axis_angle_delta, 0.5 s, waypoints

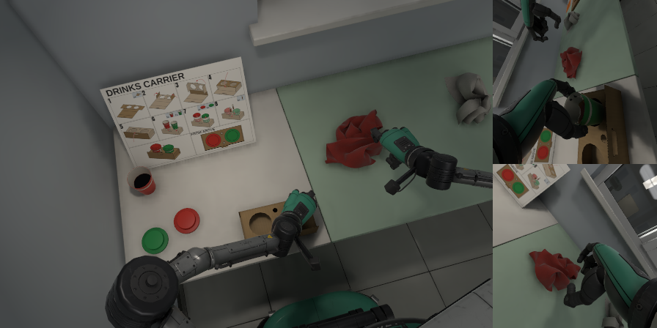R 528 -219 172, 27 -10 -96, 94 24 24, 31, tips 16 15 107, 16 78 108, 6 43 74, -10 40 66, -21 39 60. L 444 52 104, 33 9 -94, -48 87 -9, 64, tips 15 -6 124, 23 -85 125, 6 -85 126, -10 -43 56, -22 -42 50. Base. Camera 189 211 1035, 42 -6 -90, -25 -97 -5

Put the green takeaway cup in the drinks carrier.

right position: 0.0 0.0 0.0; rotation: -0.34 0.19 0.92 0.2; gripper: 3.1; thumb: 0.0 0.0 0.0; index: 0.0 0.0 0.0; middle: 0.0 0.0 0.0; ring: 0.0 0.0 0.0; little: 0.0 0.0 0.0
left position: 0.0 0.0 -2.7; rotation: 0.16 -0.25 0.95 1.0; gripper: 5.0; thumb: 0.0 -1.3 0.0; index: -0.1 0.7 0.0; middle: 0.0 0.5 -0.1; ring: 0.0 0.0 0.0; little: 0.1 0.1 0.1
base: 0.0 0.0 0.0
